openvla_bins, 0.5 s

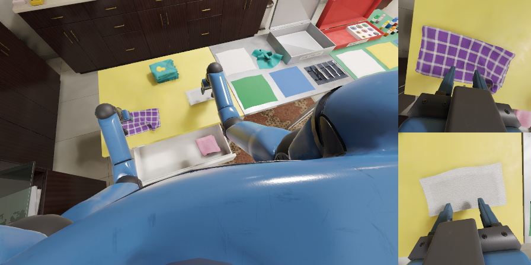R 56 -266 936, -8 16 98, 95 -28 13, 62. L -406 -69 823, -12 6 99, 95 -28 13, 43. Base. Camera 1637, 0 -42 -91

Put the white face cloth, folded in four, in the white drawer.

121 126 159 115 133 126 167 128 128 128 128 128 128 117 128 128 128
